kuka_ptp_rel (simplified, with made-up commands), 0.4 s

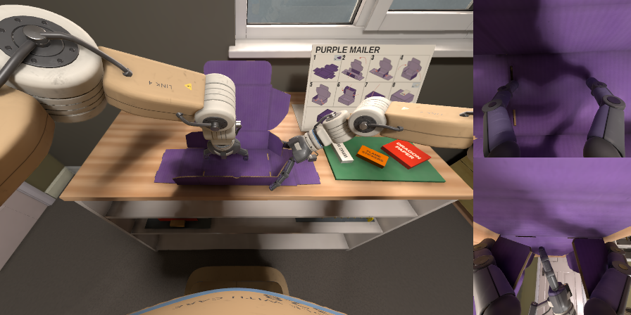R joints 90 35 -107 82 -33 28 -31, 465 -105 10, 1 72 -69, -100 2 1, 126, tips 0 -95 131, 0 92 135. L joints 109 -10 -120 79 -60 -1 -90, 488 33 18, 38 0 -93, -1 -100 0, 114, tips 0 65 146, 0 -65 146. Torso joints 389. Base. Head 0 50. Camera 108 -2 473, 64 0 -77, 0 -100 0

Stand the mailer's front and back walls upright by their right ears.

R: PTP_REL {A1 -5.49, A2 3.93, A3 4.39, A4 -1.20, A5 6.90, A6 6.94, A7 -1.72}
R: SET_thumb({thumb_x 0.0, thumb_y 8.9, thumb_z 4.8})
R: SET_index({index_x 0.0, index_y -10.6, index_z 3.2})
L: PTP_REL {A1 -0.02, A2 0.02, A3 -0.02, A4 -0.04, A5 0.03, A6 0.01, A7 -0.05}
L: GRIP(98.7)
L: SET_thumb({thumb_x 0.0, thumb_y -1.2, thumb_z -0.1})
